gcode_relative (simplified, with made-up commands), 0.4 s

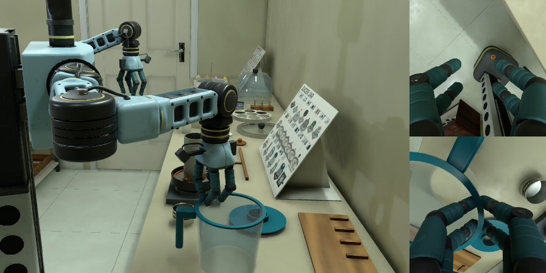R 336 -362 126, 0 0 -100, -23 97 0, 0, tips 18 -5 130, 19 8 130, -19 7 131, -19 -6 130. L 289 391 215, 0 0 -100, 47 -88 0, 42, tips 18 29 131, 19 -29 131, -19 -29 131, -19 29 131. Base. Camera 46 -1102 521, 32 90 -31, 94 -33 2

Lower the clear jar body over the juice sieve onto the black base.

T1 G91 G1 X-1.0 Y0.6 Z19.9
T2 G91 G1 X0.0 Y0.0 Z0.0 A0.0 B0.0 C0.0 S42.5
